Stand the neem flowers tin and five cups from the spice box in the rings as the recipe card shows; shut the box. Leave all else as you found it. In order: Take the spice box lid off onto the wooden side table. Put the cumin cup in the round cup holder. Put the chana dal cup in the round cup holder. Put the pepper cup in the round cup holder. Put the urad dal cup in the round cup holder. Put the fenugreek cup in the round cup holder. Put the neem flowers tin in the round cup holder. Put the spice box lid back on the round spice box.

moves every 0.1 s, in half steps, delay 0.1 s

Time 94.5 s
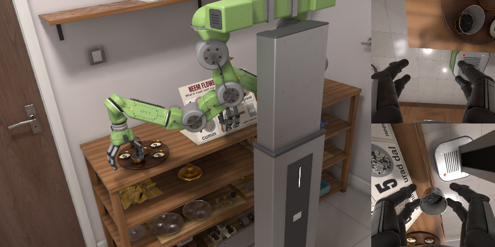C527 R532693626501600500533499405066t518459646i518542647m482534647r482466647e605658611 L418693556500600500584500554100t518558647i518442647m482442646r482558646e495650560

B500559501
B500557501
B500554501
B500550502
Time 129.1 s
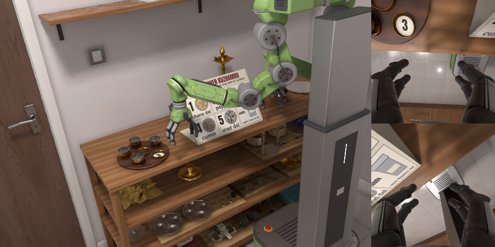C527 R595693667500600500600500492066t518459647i518541646m482541646r482459647e665651645 L479692597499600499585501552100t518558647i518442647m482442646r482558646e554650596

R512498517500508500500 B500500500
R529498542500516500500
R540498565500524500500
R546498582500530500500
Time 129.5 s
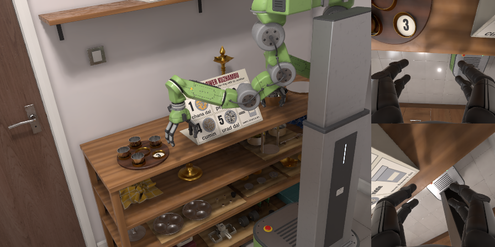C527 R597693672500600499599500484066t518459647i518541646m482541646r482459647e666651644 L479693596500600500585500552100t518558647i518442647m482442646r482558646e553649596

R543498593500532500500
R539500600503532500500
R539500603504532499500
R539500606501532499500
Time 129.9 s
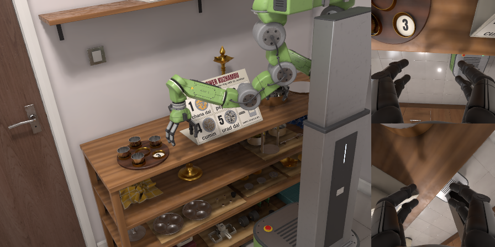C527 R607693693499600499592500461066t518459647i518541646m482541646r482459647e663650643 L479693597500600500585500552100t518558647i518442647m482442646r482558646e554649596

R539498606501532499500
R539498606501534499500
R541498604504534499500
R541498604504532499500
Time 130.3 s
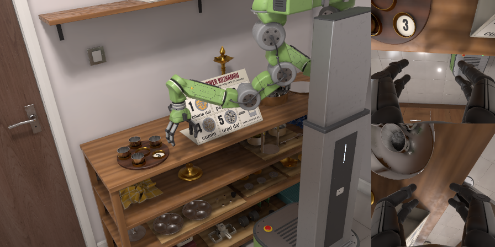C527 R615693715500600498579499439066t518459647i518541646m482541646r482459647e656650652 L479693597500600500585500552100t518558647i518442647m482442646r482558646e554649596

R539498603501532499500
R538500604501532499500
R539508606503532500500
R538516601503534500500
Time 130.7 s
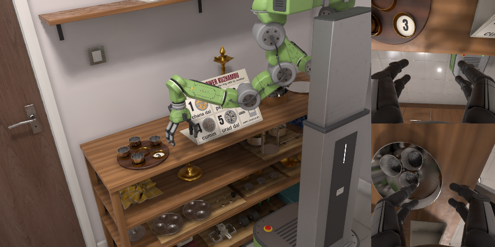C527 R623694737500600498563499422066t518459647i518541646m482541646r482459647e651649667 L479693597500600500585500552100t518558647i518442647m482442646r482558646e554649596

R535524587504534499500
R528530572504532499500
R519528549503526500500
R512520531503520500500
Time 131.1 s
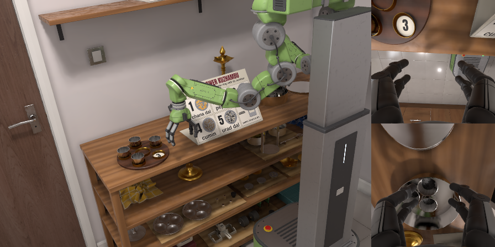C527 R629700755500600499543499410066t518459647i518541646m482541646r482459647e650649681 L479693597500600499585501552100t518558647i518442647m482442646r482558646e554650596

R506510514
R501502504
hold
hold
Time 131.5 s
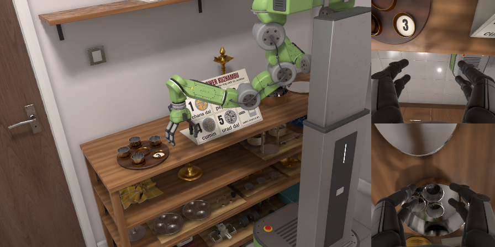C527 R630702758500600500537499407066t518459647i518541646m482541646r482459647e650649685 L479693597500600499585500552100t518558647i518442647m482442646r482558646e554650596

hold
hold
R504512501500502500500
R506524503
R504532501
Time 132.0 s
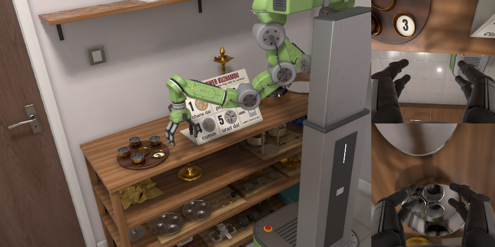C527 R631703758500600500536500407066t518459647i518541646m482541646r482459647e650650685 L479693597500600499585500552100t518558647i518442647m482442646r482558646e554649596

R503536500501500501500
R504534499
R503526500
R501518499
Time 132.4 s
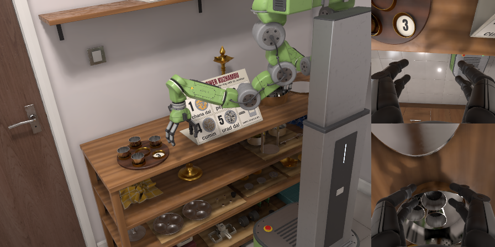C527 R631710759500600500536500407066t518459647i518541646m482541646r482459647e650652684 L479693597500600499585500552100t518558647i518442647m482442646r482558646e554650596

R501514499
hold
hold
hold
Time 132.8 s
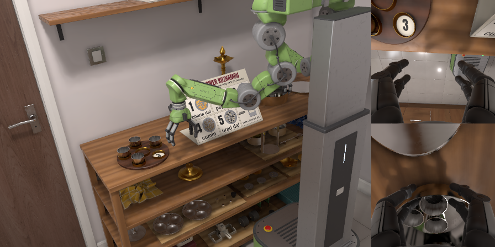C527 R631714759500600500536500407066t518459647i518541646m482541646r482460647e650653684 L479693597500600499585500552100t518558647i518442647m482442646r482558646e554650596

hold
Rr500499499
Rm500489500r500506500
Rr500513499
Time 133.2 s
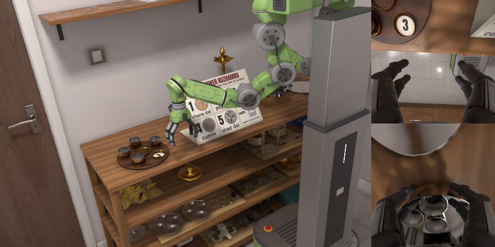C527 R631714759500600500536500407066t518459647i518541646m482541646r482460647e650653684 L479693597500600499585500552100t518558647i518442647m482442646r482558646e554650596

hold
Rm500494500
Rm500489499
Rm500487498
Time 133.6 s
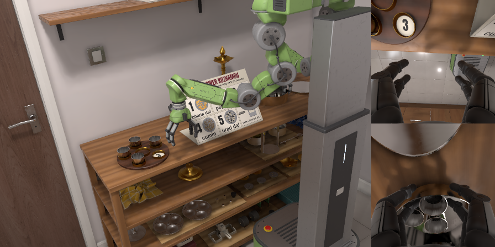C527 R631713759500600500536500407066t518459647i518541646m482535647r482466647e650653684 L479693597500600499585500552100t518558647i518442647m482442646r482558646e554649596

Rm500486497
Rm500485497
Rm500485497
hold
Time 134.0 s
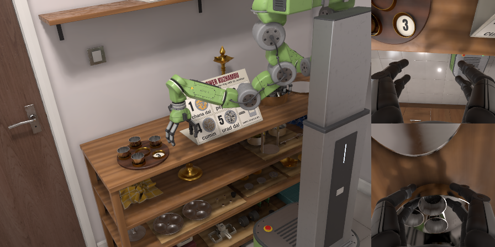C527 R631713759500600500536500407066t518459647i518541646m482532647r482464647e650653684 L479693597500600499585500552100t518558647i518442647m482442646r482558646e554650596

hold
hold
R501478499
R501454499
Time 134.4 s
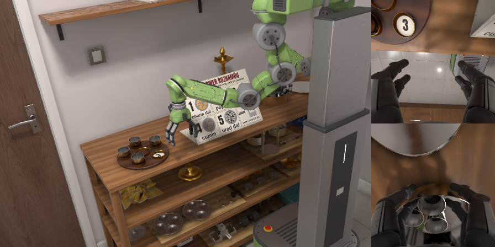C527 R631713759500600500536500407066t518459647i518541646m482531647r482463647e650653684 L479693597500600499585500552100t518558647i518442647m482442646r482558646e554650596

R501428499500494500500
R500416492500486500500
R490426465500478500500
R478450434499472499500
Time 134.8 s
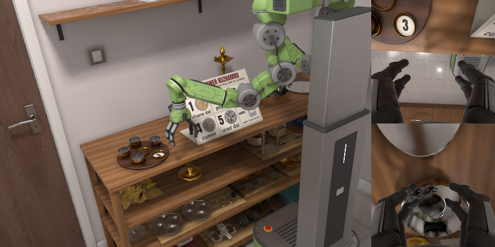C527 R631700758500600501540501408066t518459647i518541646m482530647r482462647e650649684 L479693597500600499585501552100t518558647i518442647m482442646r482558646e554649596

R469474411499470499500
R465492401497468500500
R465500399497468500500
R466502400497470500500
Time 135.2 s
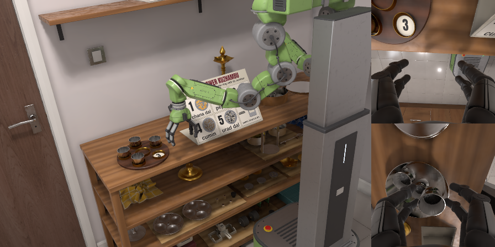C527 R625693741500600501559501419066t518459647i518541646m482530647r482462647e651649671 L479693597500600499585500552100t518558647i518442647m482442646r482558646e554650596

R465502399497470500500
R465502399497470500500
R466502400497470500500
R466500400499470501500
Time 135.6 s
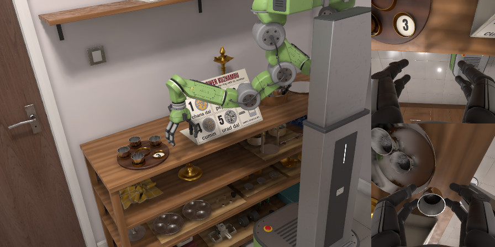C527 R617693720500600501576500434066t518459647i518541646m482530647r482462647e654651655 L479693597500600499585500552100t518558647i518442647m482442646r482558646e554649596

R465500399499468501500
R466502397497468500500
R466502397497470500500
R465502399497470500500
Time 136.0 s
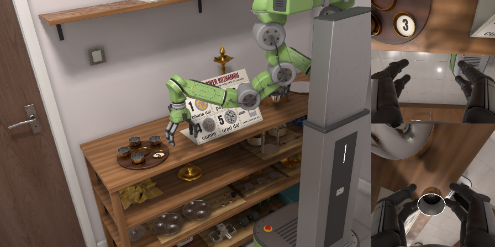C527 R609693699500600501588500453066t518459647i518541646m482530647r482462647e661651645 L479693597500600499585500552100t518558647i518442647m482442646r482558646e554649596

R464500400497470500500
R465500401499470501500
R465502407499468501500
R465502416497470500500
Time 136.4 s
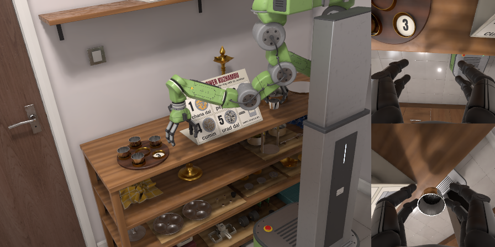C527 R601693677500600501597500474066t518459647i518541646m482530647r482462647e667651643 L479693597500600499585500552100t518558647i518442647m482442646r482558646e554649596

R471500432496476501500
R480500449496482501500
R490500473499488501500
hold
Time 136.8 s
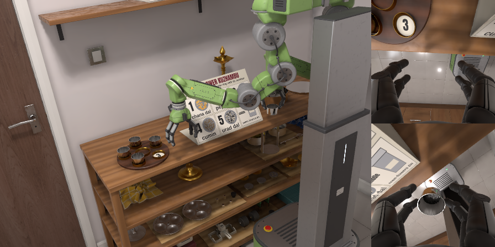C527 R595693663500600500600500492066t518459647i518541646m482530647r482462647e667651645 L479693597500600499585500552100t518558647i518442647m482442646r482558646e554650596

R501500499
hold
hold
hold
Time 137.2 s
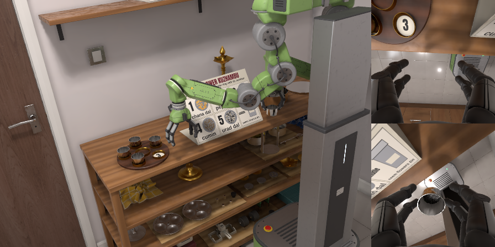C527 R594693662500600500600500494066t518459647i518541646m482530647r482462647e666652645 L479693597500600499585500552100t518558647i518442647m482442646r482558646e554649596

hold
hold
hold
B500503500
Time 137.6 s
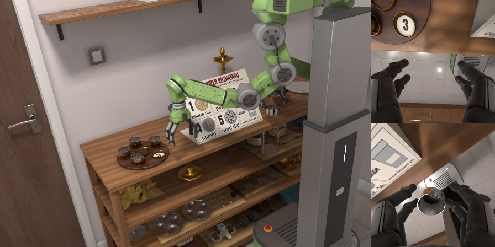C527 R594693662500600500600500494066t518459647i518541646m482530647r482462647e666652645 L479693597500600499585500552100t518558647i518442647m482442646r482558646e554649596

B500509500
R501498499 B501516500
B501523500
B501530500
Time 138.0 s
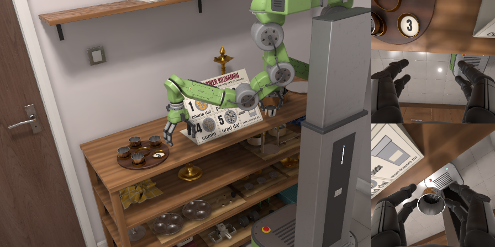C527 R591693660499600500600501494066t518459647i518541646m482530647r482462647e663652643 L475692595499600499585501552100t518558647i518442647m482442646r482558646e550650595

B501536500
B502541499
B502546499
B502550500
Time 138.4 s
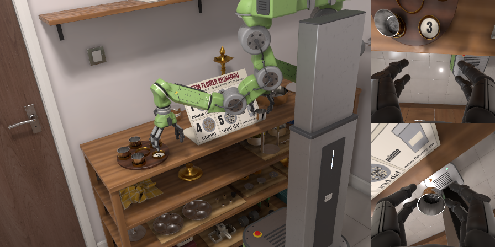C527 R576693652500600500600500494066t518459647i518541646m482530647r482462647e650652636 L461693587500600499585501552100t518558647i518442647m482442646r482558646e537650588

B502554500
B502557500
B502560500
B503562499
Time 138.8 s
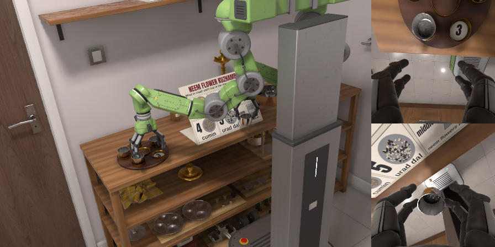C527 R555693640500600500600500494066t518459647i518541646m482530647r482462647e630651625 L440693576500600499585501552100t518558647i518442647m482442646r482558646e517650577

B503563499
B502563500
B502563500
B503562499
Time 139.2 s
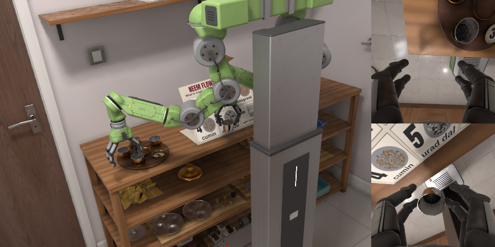C527 R531693627500600500600500494066t518459647i518541646m482530647r482462647e606651612 L415693563500600499585500552100t518558647i518442647m482442646r482558646e493649564

B503559499
B502556500
B502553500
B502550500
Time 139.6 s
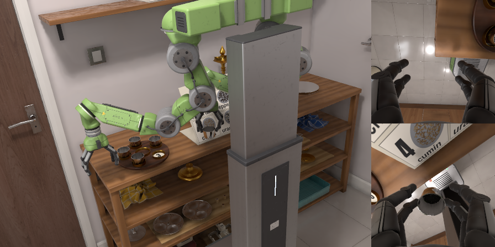C527 R508693615500600500600500494066t518459647i518541646m482530647r482462647e584651600 L393693551500600500585500552100t518558647i518442647m482442646r482558646e470649552

B502545500
B501540500
B501535499
B501528499
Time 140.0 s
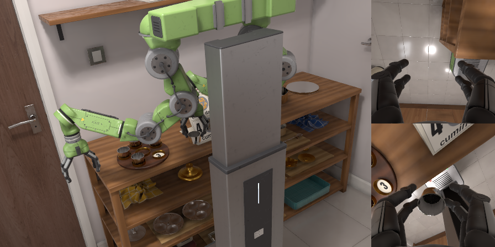C527 R492693606500600500600500494066t518459647i518541646m482530647r482462647e566651590 L376693542500600500585500552100t518558647i518442647m482442646r482558646e453649542

B501522500
B501515500
B501508500
hold
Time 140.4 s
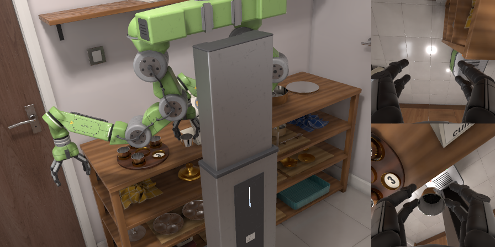C527 R484693602500600500600500493066t518459647i518541646m482530647r482462647e557651586 L369693538500600500586500552100t518558647i518442647m482442646r482558646e444649538

hold
hold
hold
hold
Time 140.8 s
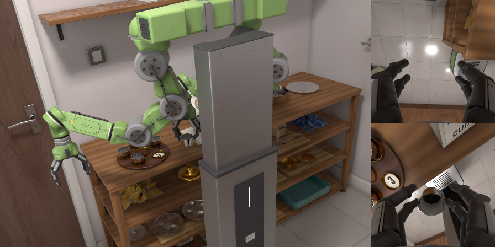C527 R485693603500600500600500493066t518459647i518541646m482530647r482462647e557651585 L369693538500600499586501552100t518558647i518442647m482442646r482558646e444649538

R480498503
R459500511
R438500515
R423500520500498500500
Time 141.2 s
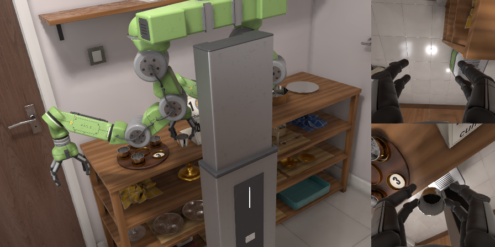C527 R478693604500600500600500493066t518459647i518541646m482530647r482462647e552652587 L369693538500600500586500552100t518558647i518442647m482442646r482558646e443649537

R411500523
R408504523
R417508520
R431508517
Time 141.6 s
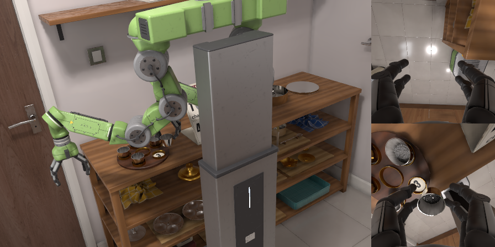C527 R459694609501600500600499494066t518459647i518541646m482530647r482462647e533651591 L369693538500600499586501552100t518558647i518442647m482442646r482558646e443650537

R449508512500498503500
R468506508
R486504503
hold
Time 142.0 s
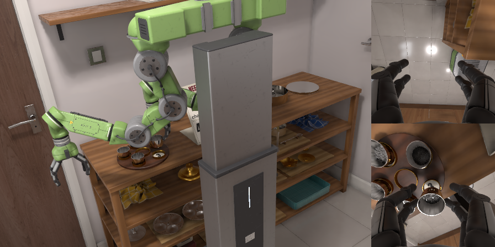C527 R449696611501600500600499495066t518459647i518541646m482530647r482462647e522650594 L369693538500600499586500552100t518558647i518442647m482442646r482558646e444650537

hold
hold
hold
hold
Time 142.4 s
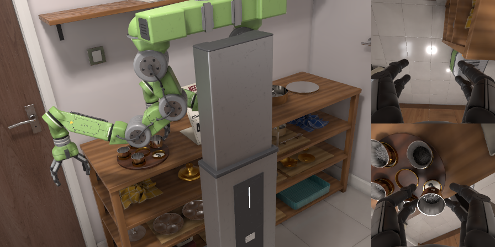C527 R448696611500600500600500495066t518459647i518541646m482530647r482462647e522650594 L369693538500600499586500552100t518558647i518442647m482442646r482558646e444649537

R506514500
R506530500
R504542499
R503544500501500501500
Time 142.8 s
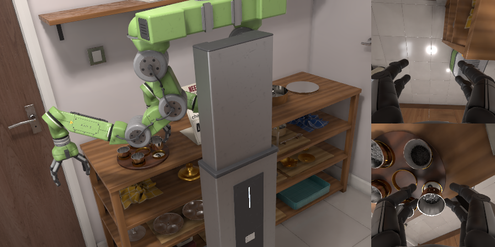C527 R449701611500600500600500495066t518459647i518541646m482530647r482462647e522652594 L369693538500600499586500552100t518558647i518442647m482442646r482558646e444650537

R503540500
R503532497
R504524499
R503516500
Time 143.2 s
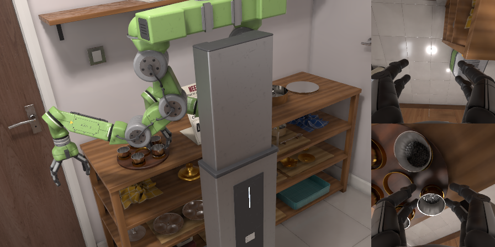C527 R449709611500600500600500495066t518459647i518541646m482530647r482462647e523655593 L369693538500600499586500552100t518558647i518442647m482442646r482558646e444649537

hold
hold
hold
hold
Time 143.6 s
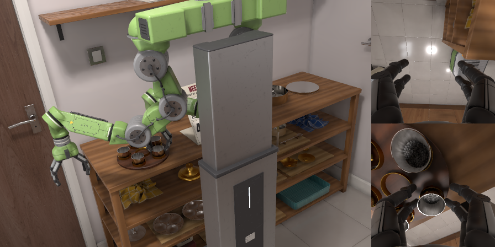C527 R449711611500600500600500495066t518459647i518541646m482530647r482462647e524656593 L369693538500600499586500552100t518558647i518442647m482442646r482558646e444649537

hold
hold
Rm500499500r500507499 L512498520501504501500t500495500i500504500m500504500r500496500
Rm500499500r500502500 L523498542506508503500t500494500i500505500m500505500r500495500
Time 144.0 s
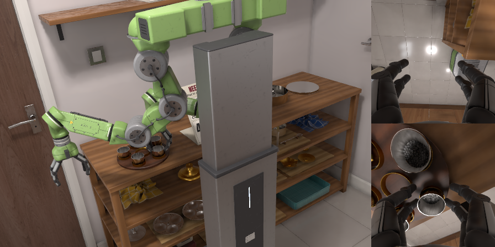C527 R449711611500600500600500495066t518459647i518541646m482530647r482462647e524656593 L369693539500600500586500552099t518558647i518442647m482442646r482558646e444649537

Rt500499500i500501500m500501500r500499500 L532496565509512506500i500505500m500505500r500495500
Rt500498500i500502500r500498500 L537494580511514505500i500505501m500506501r500494501
Rm500501500r500498500 L543496588511516505500t500491500i500516500m500517500r500483500
Rt500501500i500499500 L545498594513516504500t500500499i500501500m500501500r500499500
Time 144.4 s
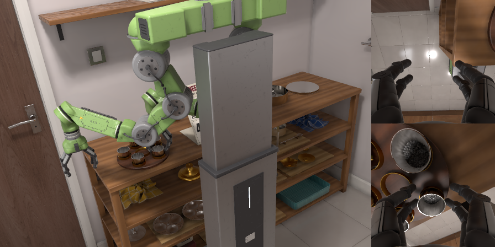C527 R449711611500600500600500495068t518458647i518542646m482532647r482461647e524656593 L375692554496600506590501543087t518552647i518449647m482449647r482551647e450650539

R501494499 L545498597513516504500t500497500i500506500m500506500r500494500
R501486499 L545496597513518504500t500505500i500492500m500492500r500508500e523510502
R501470499m500503500r500499500 L545496597514518503500t500503500
R504454499 L545498597514516503500
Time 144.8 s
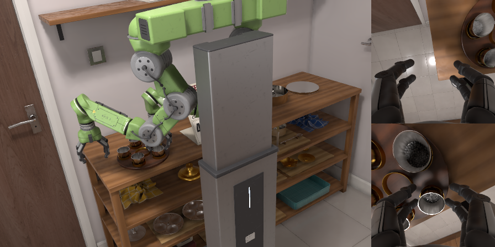C527 R449709611500600500600500495066t518459647i518541646m482533647r482460647e524656593 L385692575494599514595501532083t518550647i518452647m482452647r482548647e457651540

R514438500500502500500m500503500r500499500 L544496598514516503500
R528432502500506500500m500507500 L545496597514516503500
R558452506500508500500 L545496597514516503500
R585478510499510499500 L545496597514516503500
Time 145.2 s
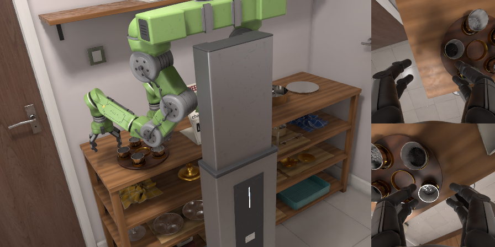C527 R453696611499600501600501493066t518459647i518541646m482538647r482459647e525652593 L394692596494597524598501521088t518552647i518448647m482449647r482551647e460652540

R598492511499512499500 L547496595516518501500
R601494511500512497500 L547496595514518500500
R601496511500510497500 L548498594514516500500
R599498510500510497500 L551500594514516500500
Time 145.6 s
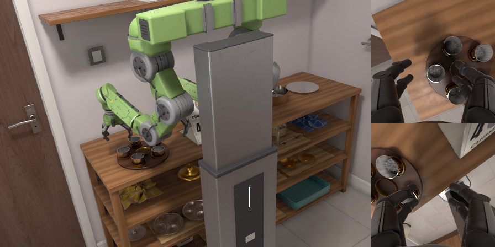C527 R473694614499600500599501484066t518459647i518541646m482541647r482459647e541653590 L404691617497594533600500508088t518552647i518448647m482448647r482551647e458653543

R589498508500512497500 L550500593516516501500
R576498507500510497500 L552498592516516501500
R557498505500508497500 L554498591514516500500
R540500502501508499500 L557500591513518498500
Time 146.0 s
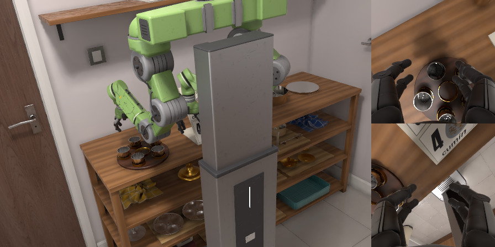C527 R491693616499600500597501477066t518459647i518541646m482541647r482459647e557652584 L415691638501591542600500496088t518552647i518448647m482448647r482552647e456654548

R521500501 L555502590516518498500
L558502587516516498500
L561500587514516497500
L561500587514516497500
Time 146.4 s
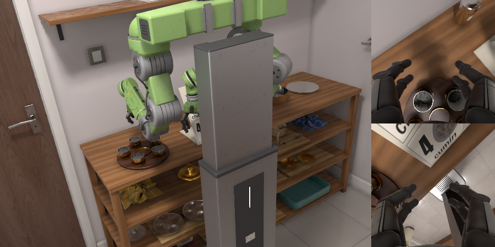C527 R495693616500600501597501474066t518459647i518541646m482541647r482459647e560651581 L428692657508586550599500484088t518552647i518448647m482448647r482552647e455654556

L562502585514516497500
L564502584514516497500
L564502584514516497500
L564502584514516497500
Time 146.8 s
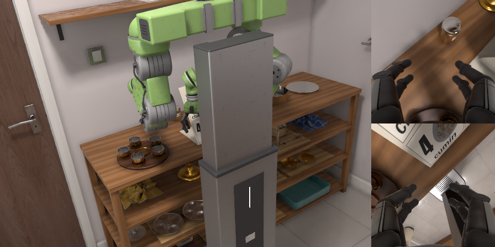C527 R495693616500600501597500475066t518459647i518541646m482541647r482459647e560651582 L442693676516582556596500472088t518552647i518448647m482448647r482552647e455653567

L564502584513514496500
L561502581508510497500
L555500573
L548500560503502500500
